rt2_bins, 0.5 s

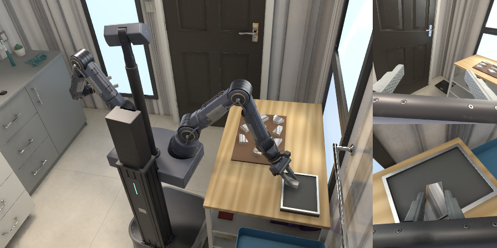R 81 -707 836, -16 -67 -72, -97 24 0, 35. L 274 413 1075, 83 -56 -7, -56 -83 2, 110. Base. Camera -982 -775 2060, 67 38 -64, 42 -90 -10

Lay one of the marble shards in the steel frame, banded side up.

0 129 128 117 128 128 128 254 128 128 128 128 128 128 0 128 128 128
